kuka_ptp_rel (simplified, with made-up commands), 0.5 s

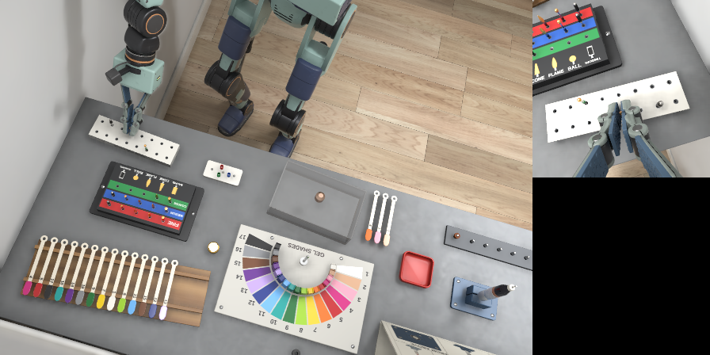R joints 39 47 24 116 -8 -4 -31, 571 -109 47, 48 10 -87, 22 -98 1, 4. Torso joints 396. Base. Camera 942 356 1161, -37 -10 -92, -53 84 11

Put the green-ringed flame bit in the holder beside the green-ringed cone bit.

PTP_REL {A1 -0.83, A2 -6.57, A3 1.63, A4 -0.11, A5 1.67, A6 5.92, A7 2.20}
GRIP(0.0)
